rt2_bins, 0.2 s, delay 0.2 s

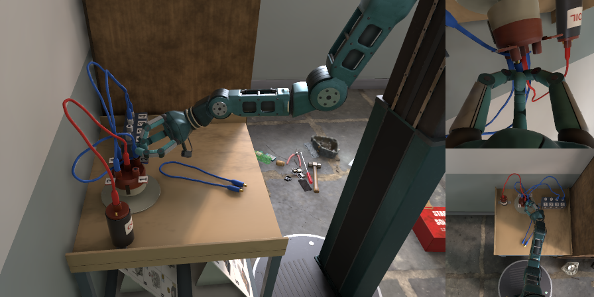R 634 -109 139, 94 31 -17, -11 73 68, 9, tips 0 -11 151, 12 7 149, 12 -7 130. Base. Camera 659 632 705, -26 -74 -62, -96 29 5

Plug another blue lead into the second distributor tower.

0 128 128 126 128 128 128 246 128 128 128 128 128 128 128 128 128 128 128 128
